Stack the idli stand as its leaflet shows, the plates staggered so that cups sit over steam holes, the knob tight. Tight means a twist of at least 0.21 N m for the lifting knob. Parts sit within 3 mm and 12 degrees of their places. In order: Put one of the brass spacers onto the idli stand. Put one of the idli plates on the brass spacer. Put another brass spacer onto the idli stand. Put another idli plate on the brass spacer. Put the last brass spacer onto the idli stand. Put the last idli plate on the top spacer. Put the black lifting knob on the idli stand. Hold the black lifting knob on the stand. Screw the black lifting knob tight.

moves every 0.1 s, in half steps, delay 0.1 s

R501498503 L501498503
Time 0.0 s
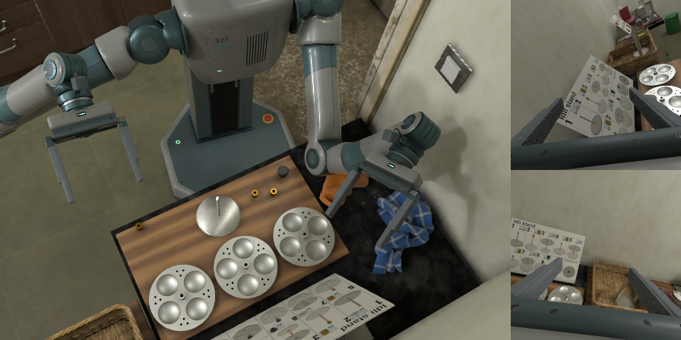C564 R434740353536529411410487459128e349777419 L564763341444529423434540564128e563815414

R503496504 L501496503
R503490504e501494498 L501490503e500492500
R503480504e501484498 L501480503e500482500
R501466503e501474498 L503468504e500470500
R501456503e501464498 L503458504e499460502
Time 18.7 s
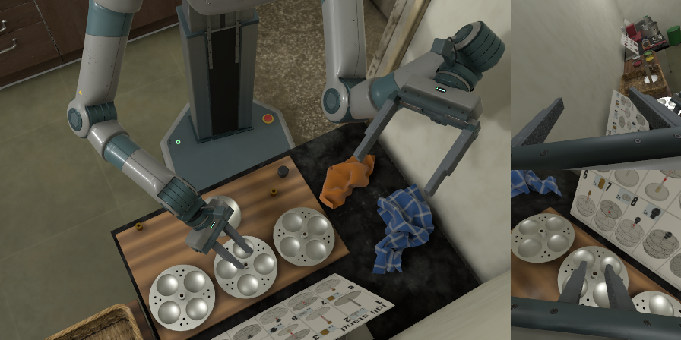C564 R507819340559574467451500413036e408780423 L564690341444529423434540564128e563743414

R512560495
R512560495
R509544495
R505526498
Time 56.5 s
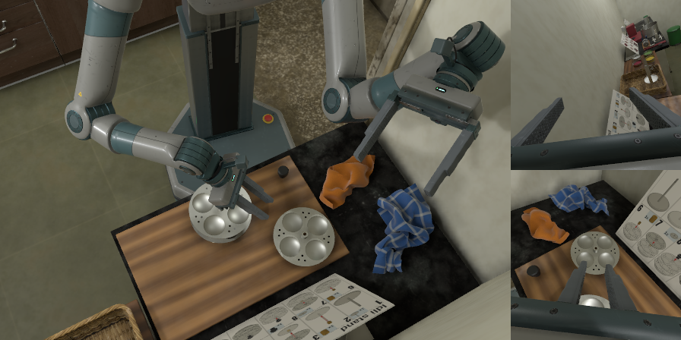C564 R525804367565574483475501403036e412780420 L564690341444529423434540564128e563743414

R613566471499488497500
R603566473499488497500
R581562480
R560552487496494498500
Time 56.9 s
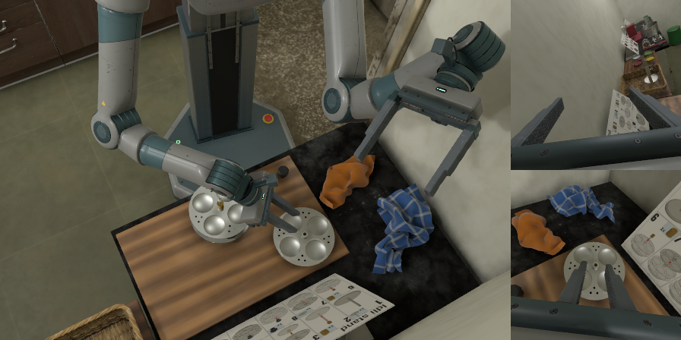C564 R541814363567573488481501402036e424781417 L564690341444529423434540564128e563743414

R534534494498496499500
hold
hold
hold
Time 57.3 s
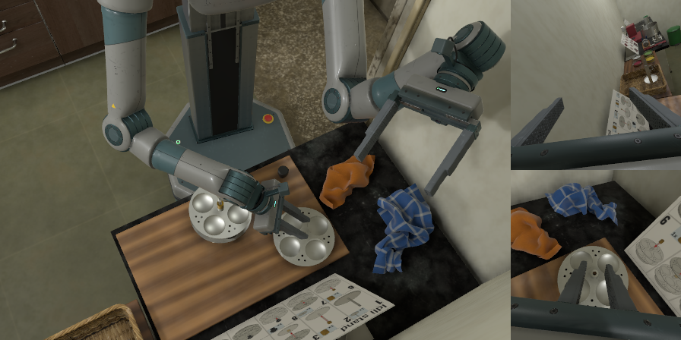C564 R547819362567573489483500401036e431781416 L564690342444529423434540564128e563743414

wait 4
R497498501
hold
hold
hold
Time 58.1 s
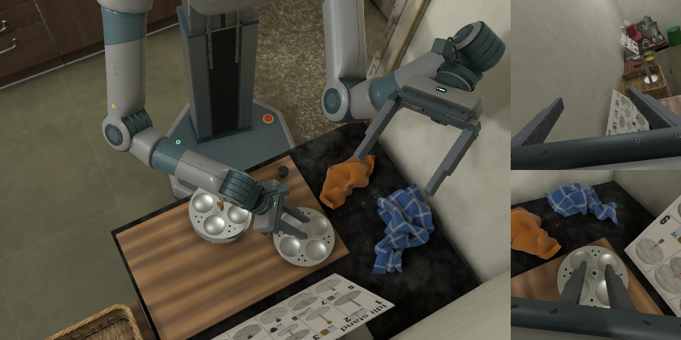C564 R546819362567573489483500401036e430781416 L564690341444529423434540564128e563743414

hold
R506522501
R512542499
R516560499
R516558499
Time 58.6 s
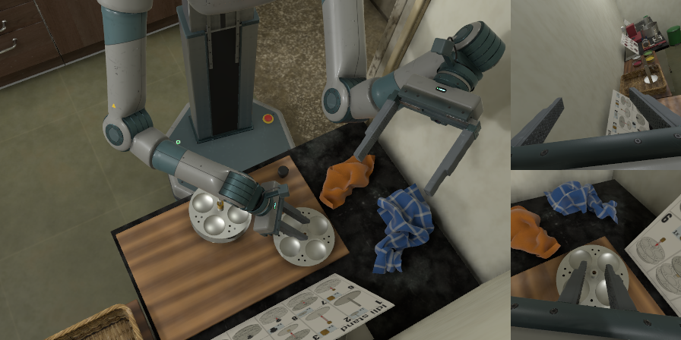C564 R547822361567573489483500401036e431782416 L564690341444529423434540564128e563743414

R511544501
R505526503
hold
hold
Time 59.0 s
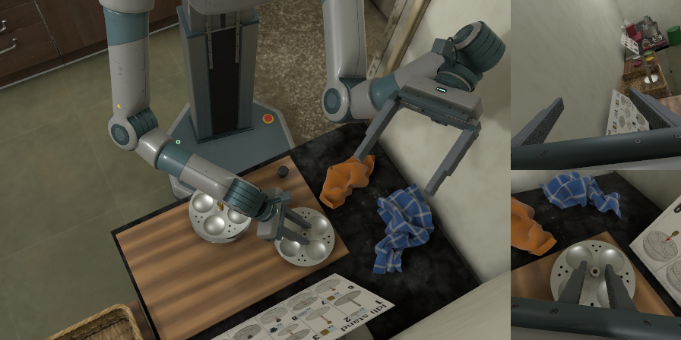C564 R549830361567573489483500401036e434783418 L564690341444529423434540564128e563743414

hold
R502498501498500499464
hold
hold
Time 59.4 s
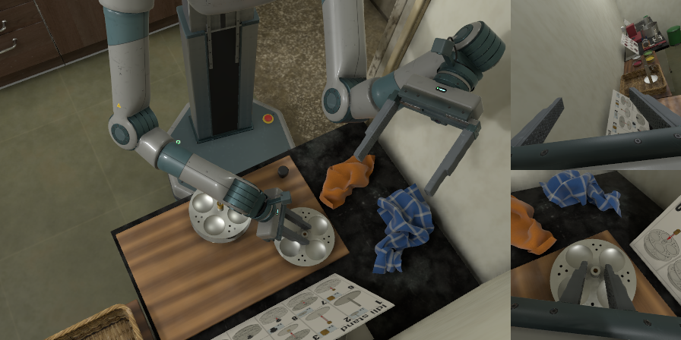C564 R549831361568573489483500401017e434783418 L564690341444529423434540564128e563743414

R499498502
R499498502500500500500
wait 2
R496472503500502500500
R491444505e494496495
R476408508500504500500
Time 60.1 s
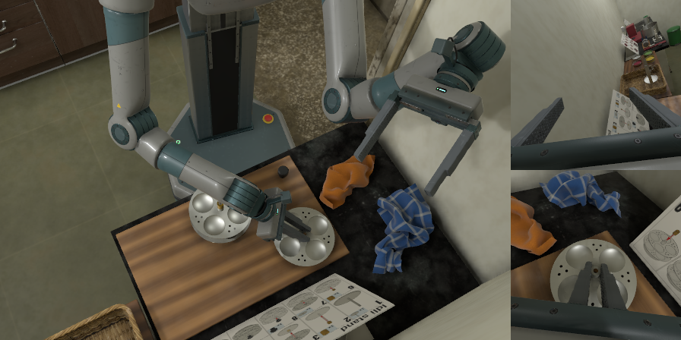C564 R549828361567573488483500402017e433783418 L564690341443529423434539564128e563743414

R458386513500506500500
R438378518500508500500
R421382521500510500500
R404394527500510500500
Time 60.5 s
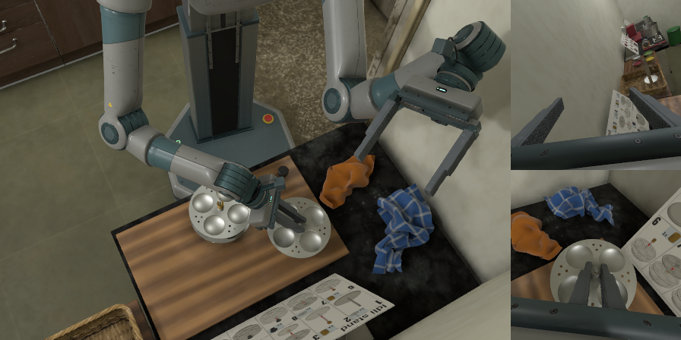C564 R542812363567573486479500402017e428781417 L564690341443529423434539564128e563743414

R392404529500510500500
R383418534500508500500
R376432535501508498500e391478527
R369448536500508500500
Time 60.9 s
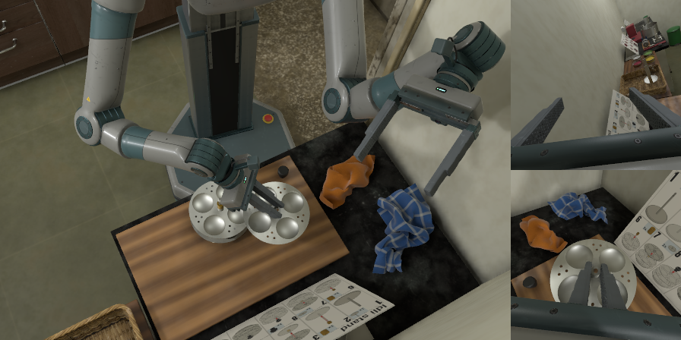C564 R523796367566573481473499404017e409778419 L564690341443529423434540564128e563743414

R363464538500508500500
R363482538500508500500
R373498536500508500500
R396516529500508500500
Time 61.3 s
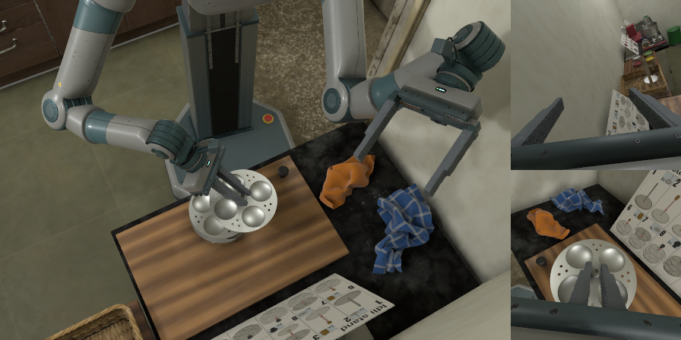C564 R503792372565573478469500405017e394774425 L564690341443529423434540564128e563743414

R427526522
R460522514
R483514507
hold
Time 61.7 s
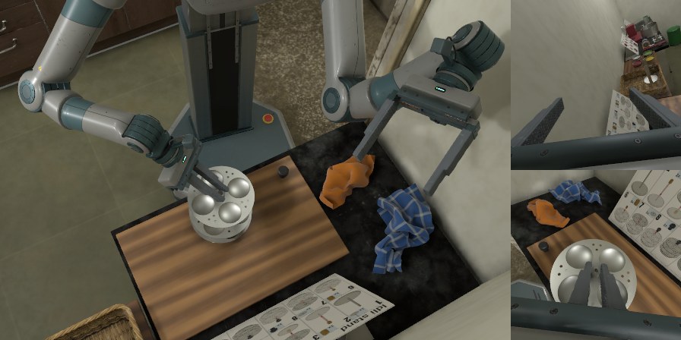C564 R492796375565573477466500406017e379770435 L564690341444529423434540564128e563743414

hold
hold
hold
R500498504
R500504504
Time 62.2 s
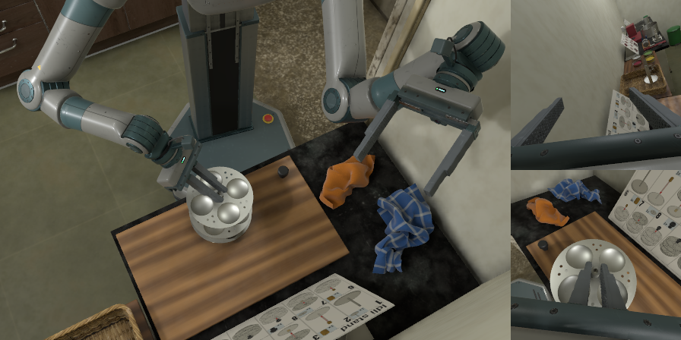C564 R491796375565573477466500406017e379769435 L564690341444529423434540564128e563743414

R501508503
R501512503501500503500
R501512503502500505500
R501512503504502506500
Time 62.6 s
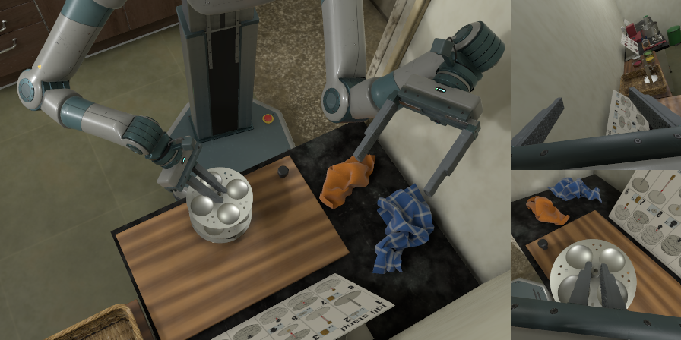C564 R491798375564573477466500406017e379770436 L564690341444529423434540564128e563743414

R502512501504502506500
R504512502502500505500
R504512502502500505500
R504512502
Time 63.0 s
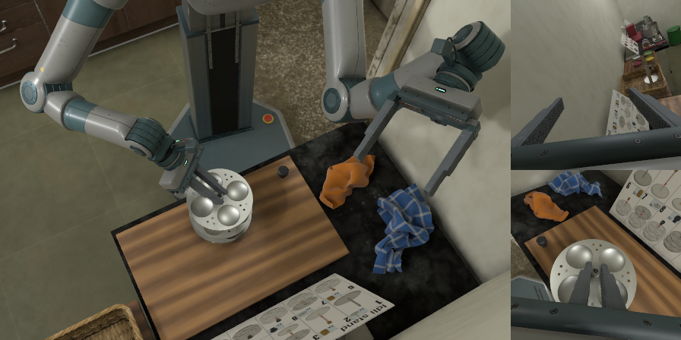C564 R491800375561576478466500406017e381771434 L564690341444529423434540564128e563743414

R504512502
R504512502
R501512503498500499500
R501512503497500496500
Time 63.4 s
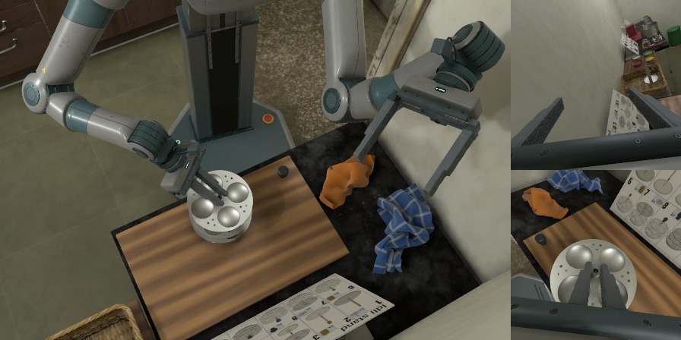C564 R492802375561577478466500406017e382771434 L564690341444529423434540564128e563743414

R501510503496500494500
hold
hold
R501498503
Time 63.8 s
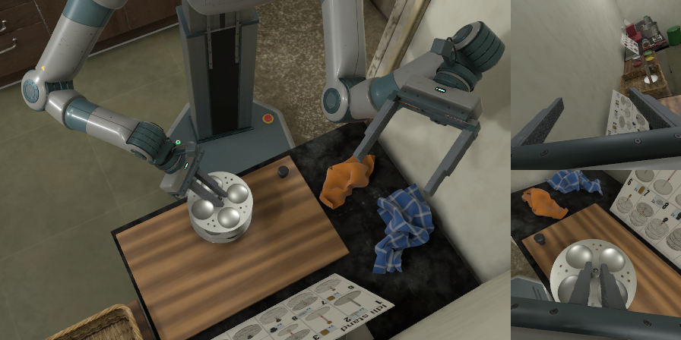C564 R491804375563574477466500406017e380771437 L564690341444529423434540564128e563743414

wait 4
R503498504
hold
hold
R503510504499500497500
R503520504498500495500
R503522504
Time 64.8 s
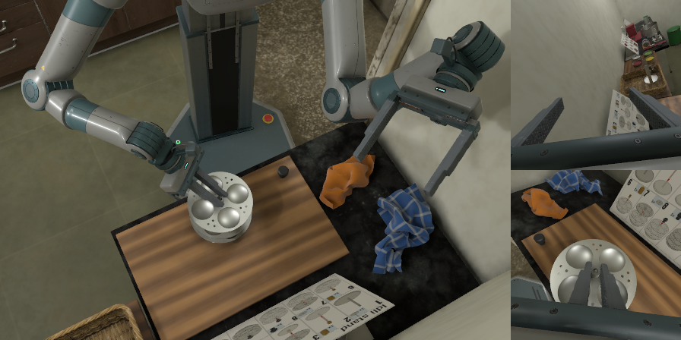C564 R491805375563574477466500406017e380772438 L564690341444529423434540564128e563743414

hold
hold
hold
hold
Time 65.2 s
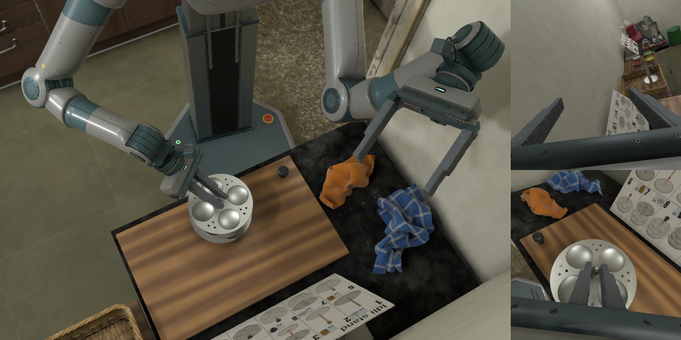C564 R492807375564573476466500406017e380772440 L564690341444529423434540564128e563743414

R503498504500500500519
hold
hold
hold
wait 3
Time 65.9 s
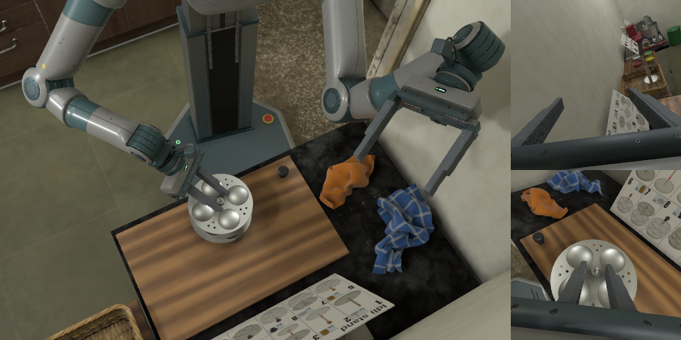C564 R492807375564573476466500406036e380772440 L564690341444529423434540564128e563743414

hold
R503492504
R511478505
R528470511500494504500
R550468516498486513500
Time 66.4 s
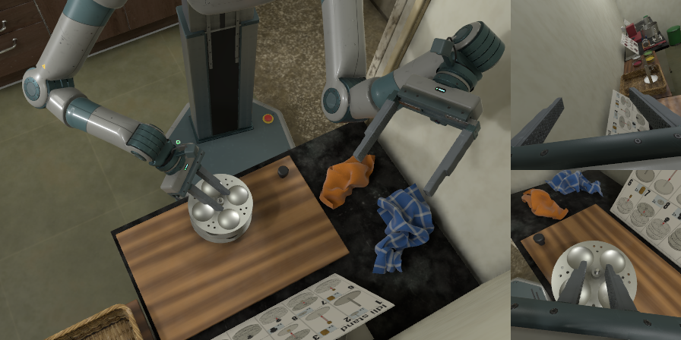C564 R493805376564573477466500406036e381773439 L564690341444529423434540564128e563743414

R565476521498478521500
R573486525497472528500
R573494529498468532510
R570502534498466532500
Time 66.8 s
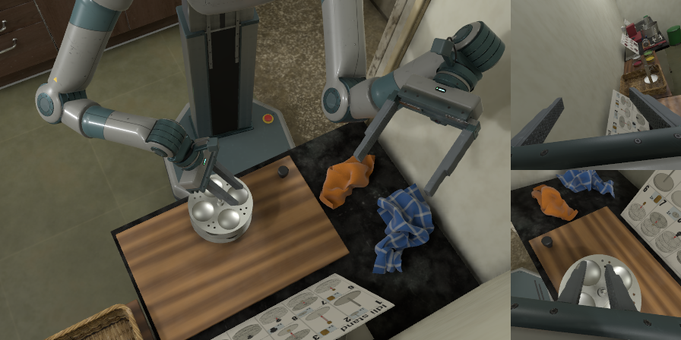C564 R502803379558579483477496403041e389774430 L564690341444529423434540564128e563743414

R567508540499466533500
R564514543499466533500
R559518547497466534500
R554522549497466534500
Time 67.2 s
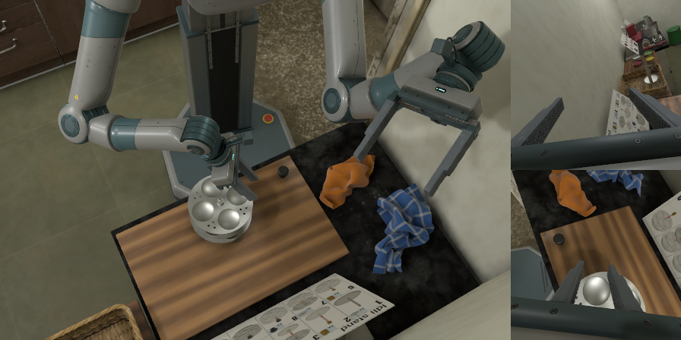C564 R514805385544590492499492400046e409775414 L564690341444529423434540564128e563743414

R552526552498466532500
R547530554499466533500e595486447
R544534555499466533500e587470436
R539538557498466532500e582454424
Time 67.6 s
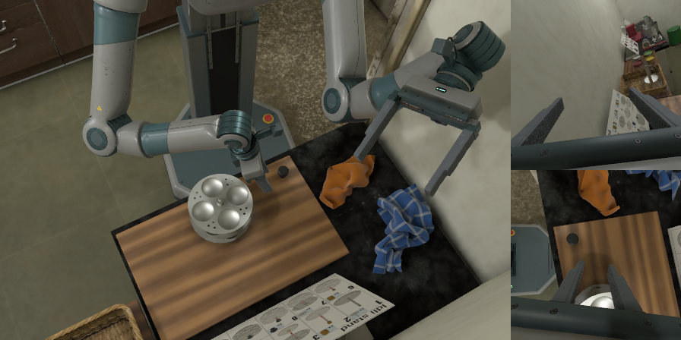C564 R521809392530595497517492402046e421775409 L564690341444529423434540564128e563743414

R533540556498466532500e582448424
R528544556498466532500e585454437
R524544552498468530500e587456449
R520542545499470529500e583466463
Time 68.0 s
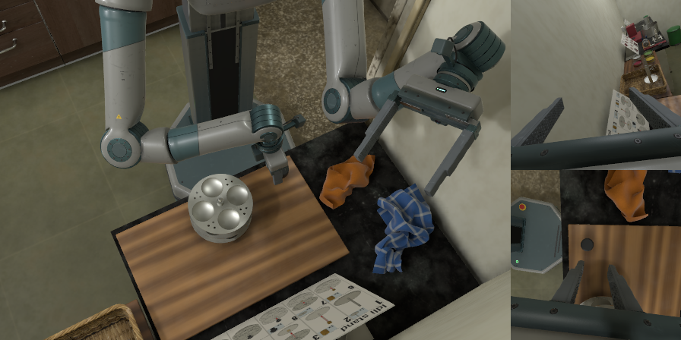C564 R527817402510599500538496408046e438766396 L564690341444529423434540564128e563743414

R515534534500478522500e564476478
R508520520500486513500e541488489
hold
hold
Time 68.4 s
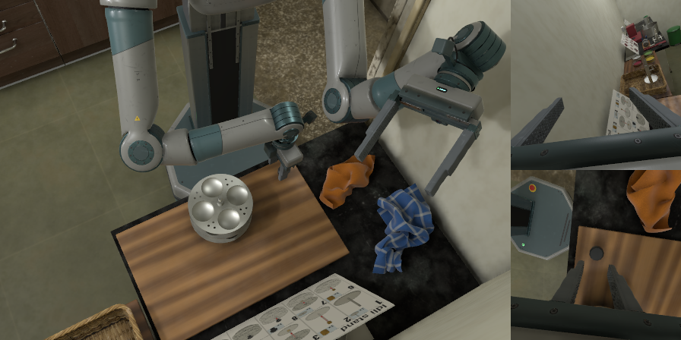C564 R529822406500600500547500412046e446764393 L564690342444529423434539564128e563743414

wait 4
R499500502
hold
R497500501
hold
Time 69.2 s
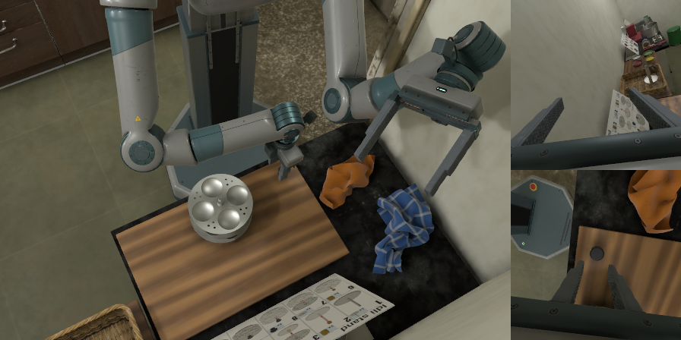C564 R529822406500600500548500412046e446764393 L564690341444529423434540564128e563743414

hold
hold
R510520507
R520542514
R529558519
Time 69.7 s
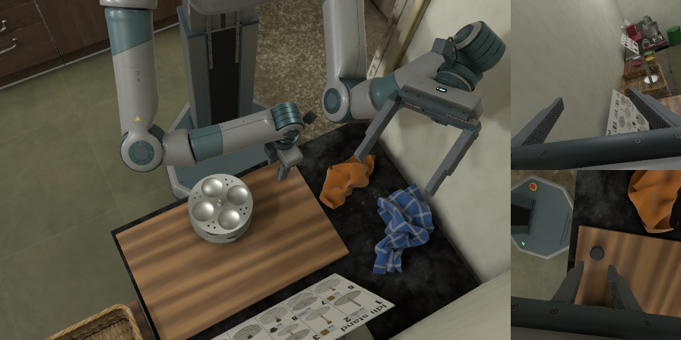C564 R529822406500600500548500412046e446764393 L564690341444529423434540564128e563743414

R531558519
R522544515
R511526510
hold
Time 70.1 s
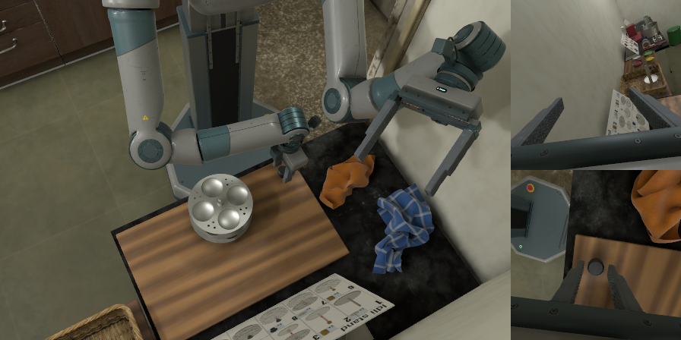C564 R534832409500600500547501412046e450767397 L564690341444529423434539564128e563743414

hold
hold
R499498502500500500460
R499498502500500500460
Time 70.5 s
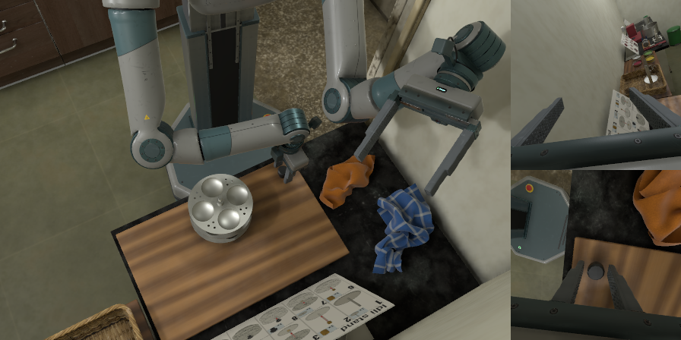C564 R534833409500600500548500412046e450767397 L564690341444529423434540564128e563743414

R499498502500500500462
hold
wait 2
R491476496500494500500
R481452488500486500500
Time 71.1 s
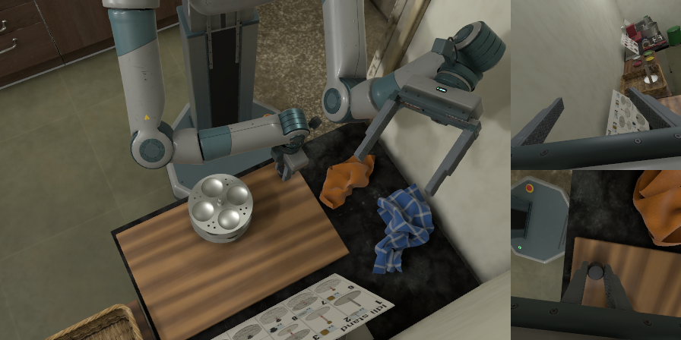C564 R534832409500600500548500412030e450767397 L564690341443529423434539564128e563743414

R466424474500474500500
R452412465500462500500
R439406457499454502500e448438443
R432408453499450502500
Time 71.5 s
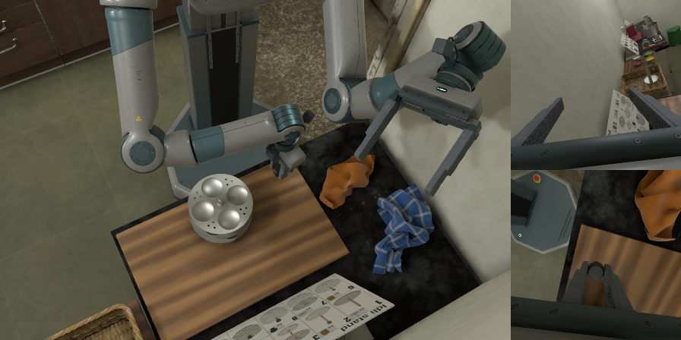C564 R529822405501600500560499420030e446762392 L564690341443529423434539564128e563743414

R425412449501450503500
R422416446501450503500
R419422442502450501500
R416428439500450500500
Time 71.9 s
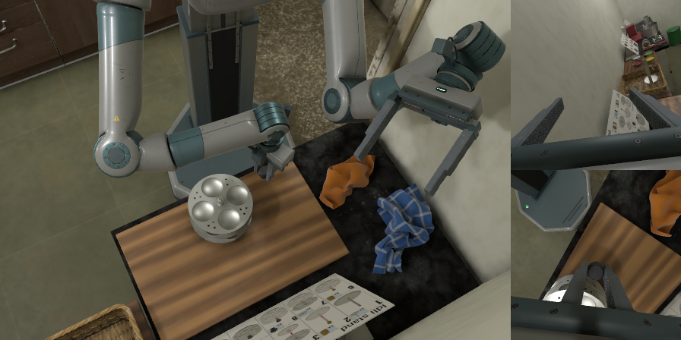C564 R517808396500600500580500440030e436751383 L564690341443529423434540564128e563743414

R413434437500450500500
R409442435500450500500
R407454434501450503500
R409466435501452503500
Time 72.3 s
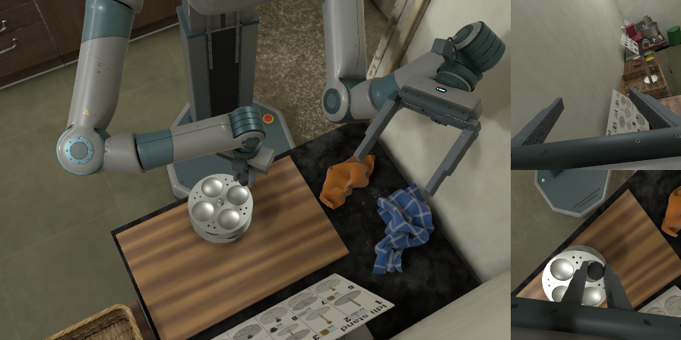C564 R503798386501600500593499464030e421739378 L564690341443529423434540564128e563743414

R423486444499458502500
R441504457500466500500
R463510475
hold
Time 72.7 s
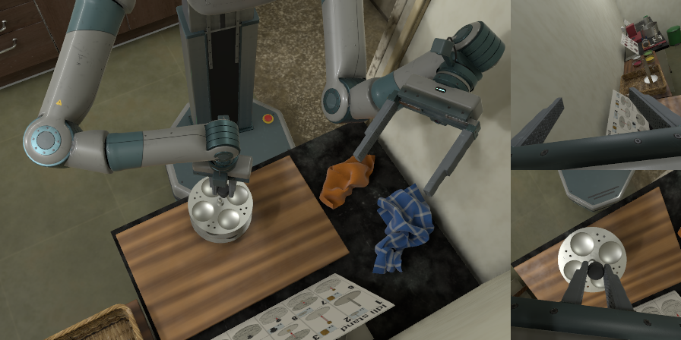C564 R490796376500600500599500487030e406730378 L564690341444529423434540564128e563743414

hold
hold
hold
hold
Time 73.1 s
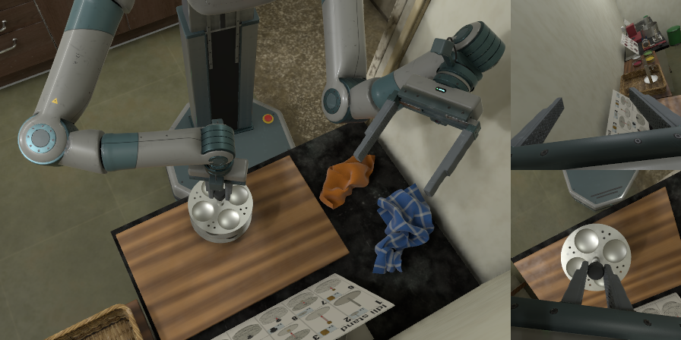C564 R490797376500600500599500489030e405730378 L564690341444529423434540564128e563743414

R500502504
R501506503
R501510503
R503512504
R503512504
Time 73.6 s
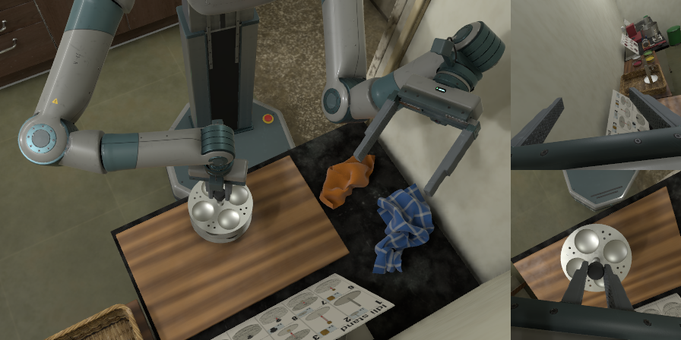C564 R490798376500600500599500488030e405731379 L564690341444529423434540564128e563743414

R501512503
R501512503
R501514503
R501512503
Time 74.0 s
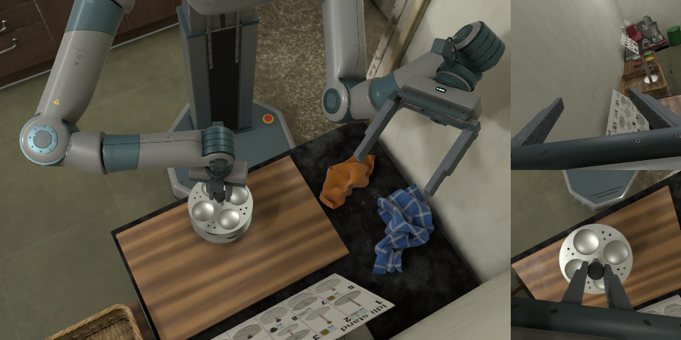C564 R490800376500600500599500488030e405732379 L564690341444529423434540564128e563743414

hold
hold
hold
R501502503500546500500
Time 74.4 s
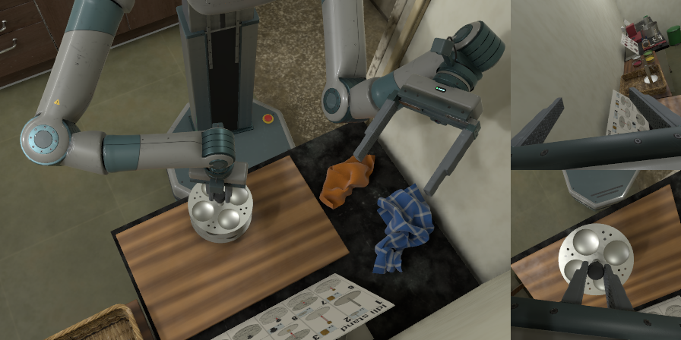C564 R490801376500600500599500488030e405732379 L564690341444529423434540564128e563743414

R501502503500594500500
R501504503500634500500
R501504503498650499500
R501504503498656499500
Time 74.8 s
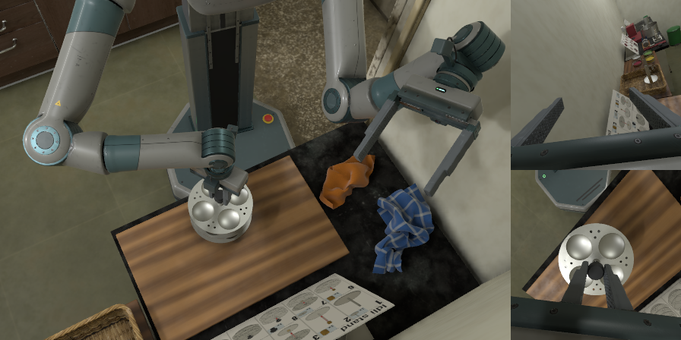C564 R490801376500600500577500436030e405737381 L564690341444529423434540564128e563743414

R501504503500658500500
R501504503500658500500e510556529
R501504503500658500500
R501504503500656500500
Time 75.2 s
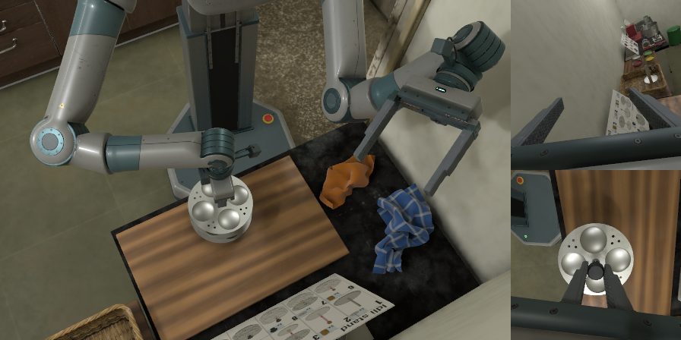C564 R490801376500600500501500400030e406745385 L564690341444529423434540564128e563743414

R501504503500656500500
R501504503500658500500
R501504503500658500500
R501504503500658500500
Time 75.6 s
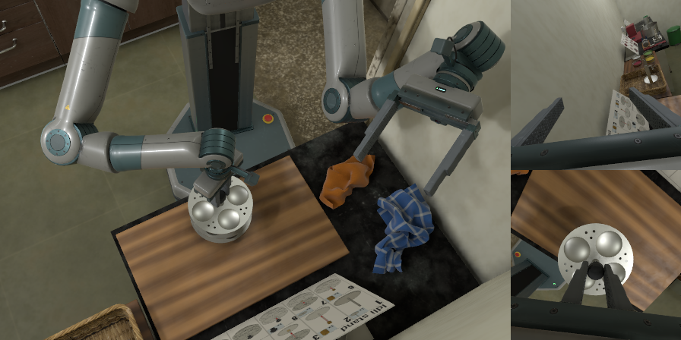C564 R490801376500600500425500434030e409753390 L564690341444529423434540564128e563743414

R501504503500658500500e528564543
R501504503500658500500
R501504503500658500500
R501504503500656500500e525542535
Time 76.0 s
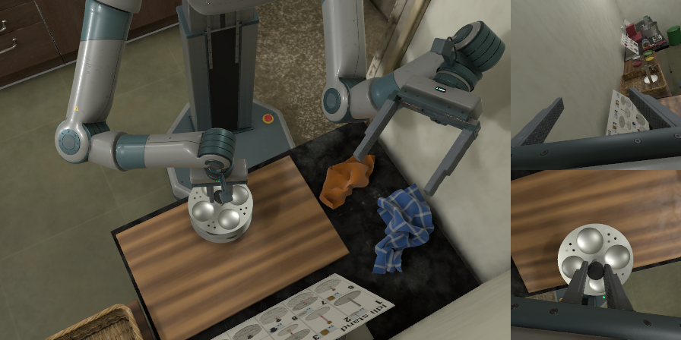C564 R490801376500600500400500502030e412760395 L564690341443529423434540564128e563743414

R501504503500656500500e514524520
R501504503500658500500e505508507
R501504503500650500500e503504504
R501504503500610500500
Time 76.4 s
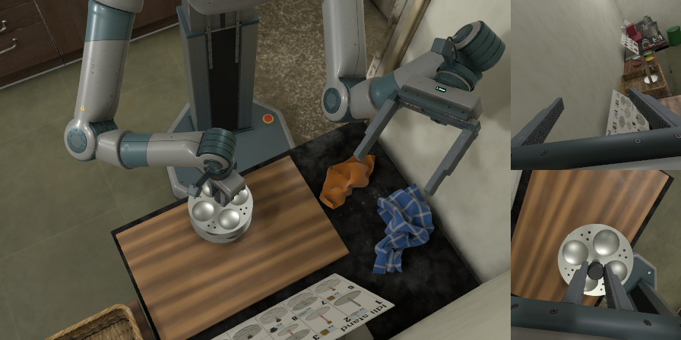C564 R490801376500600500445500583030e415765399 L564690342444529423434540564128e563743414

R501504503500564500500
Re500500500
hold
hold
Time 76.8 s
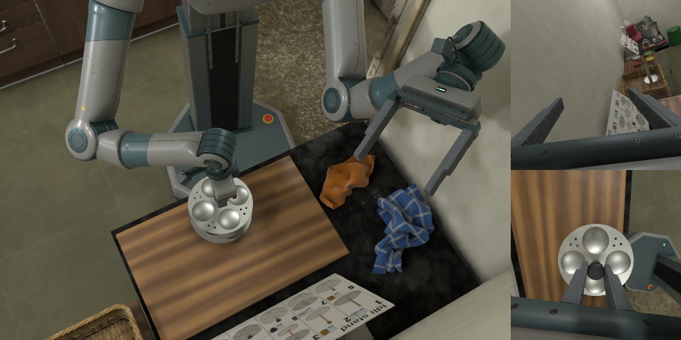C564 R490801376500600500469500595030e415766400 L564690342444529423434540564128e563743414

hold
hold
R504502502498452499511e467440453
R503500504500406500500e449392422
R499498502500368500500
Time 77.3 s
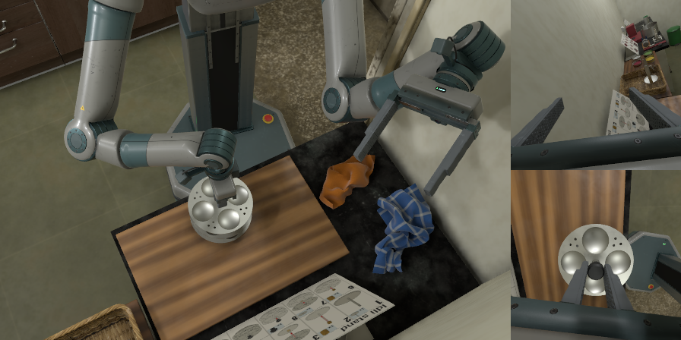C564 R490802376500600500459500591041e411759394 L564690342444529423434540564128e563743414

R496494503502354501500
R497494505502348501500
R500494504500346500500
R500496504501346498500e486444469
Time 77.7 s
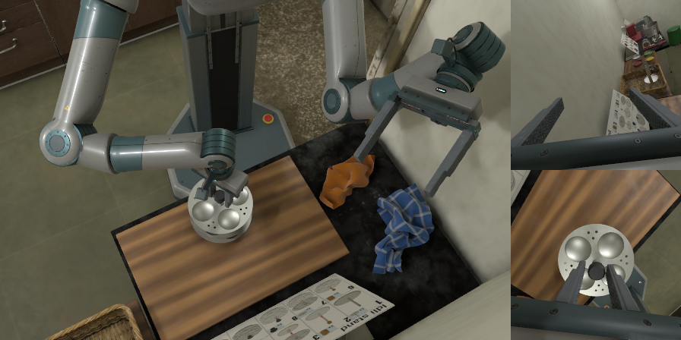C564 R490802376499600500406499535041e407746386 L564690341444529423434540564128e563742414

R499498502501346498500
R499498502502346501500
R499498502500346500500
R501498503500346500500
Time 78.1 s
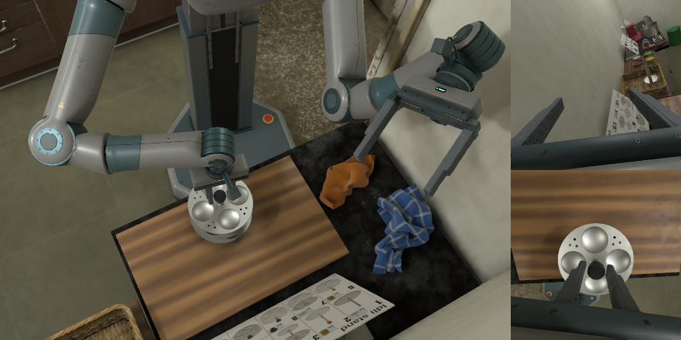C564 R490802376500600500407500462041e406740383 L564690341444529423434540564128e563743414

R501498503500346500500
R501498503502346501500
R502498501500346500500
R502498501500346500500
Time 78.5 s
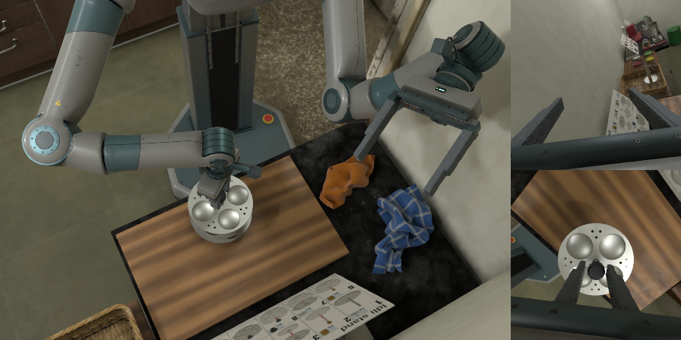C564 R490802376500600500467500406041e405733380 L564690341444529423434540564128e563743414

R501498503500348500500
R501496503500348500500e505456480
R499496502502346501500
R499498502502346501500
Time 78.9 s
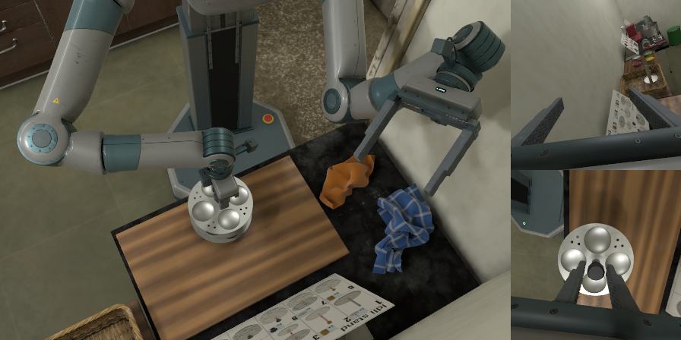C564 R490802376500600499558499418041e405725376 L564690341444529423434540564128e563743414

R501498503502346501500
R501498503500346500500
R501498503500346500500
R500498504500346500500
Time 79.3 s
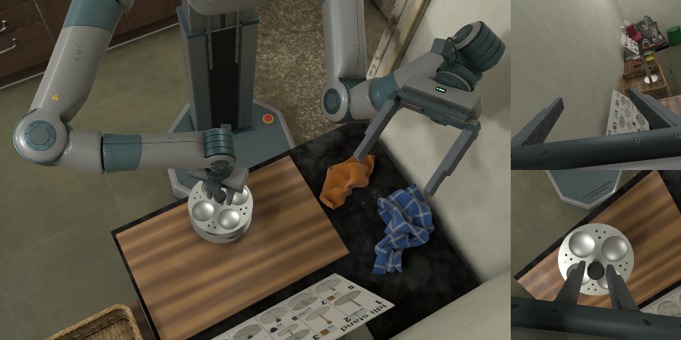C564 R490801376500600500599500489041e406720374 L564690341444529423434540564128e563743414

R501498503500346500500e512462486
R501498503500346500500
R501498503499354502500
R501498503500394500500
